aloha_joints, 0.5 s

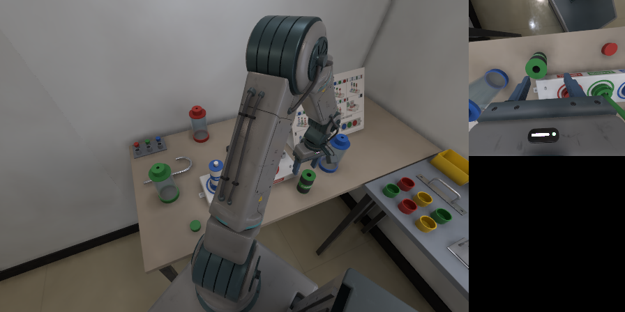R joints 74 29 -19 115 14 38 -72, 67 -450 988, 0 1 -100, 50 87 1, 69. Torso joints 601. Base. Head -52 49. Camera -29 88 1610, 40 -52 -75, -79 -61 0
[1.290, 0.509, -0.323, 2.012, 0.252, 0.666, -1.256, 0.63, 0.601, 0.000, 0.000, 0.000, -0.910, 0.855]

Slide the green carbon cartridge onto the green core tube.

[1.348, 0.573, -0.307, 1.966, 0.273, 0.649, -1.307, 0.63, 0.601, 0.000, 0.000, 0.000, -0.908, 0.855]
